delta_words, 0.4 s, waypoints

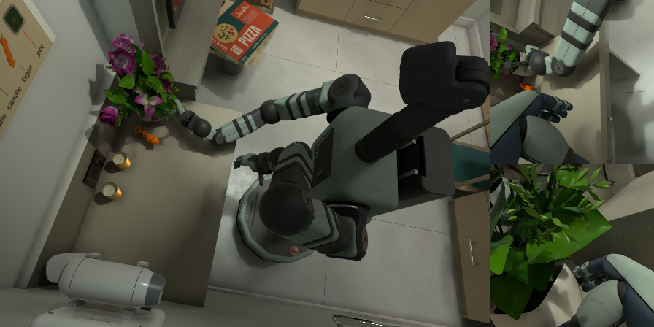R -199 948 562, -96 27 2, 2 1 100, 80, tips 13 -9 103, 17 84 106, 3 82 106, -10 79 102. L 142 845 275, 3 95 -30, 65 -25 -72, 81, tips 13 10 103, 18 -89 104, 3 -89 105, -11 -90 102. Base. Camera 1007, 14 93 34, 99 -14 0

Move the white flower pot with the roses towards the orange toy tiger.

R left 10 down 1 away 2 cw 3 close 14t501532503i500484503m500490500r500501500 L right 0 B500500500
